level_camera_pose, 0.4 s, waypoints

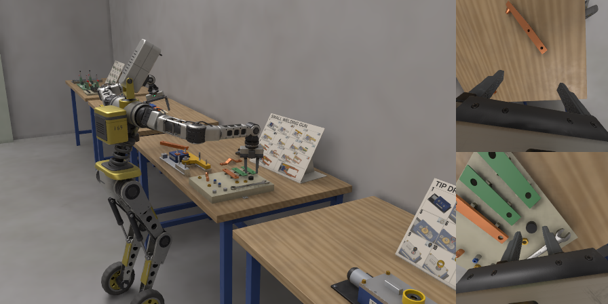R 116 734 2018, 0 100 0, 100 0 -4, 42. L -439 605 2788, 26 97 -2, -97 26 0, 110. Base. Camera 1664, 0 30 95, 100 0 0
R529683755500600500600500496042 L390651947526597498403526500110 B500500500

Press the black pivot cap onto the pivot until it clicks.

R529691755
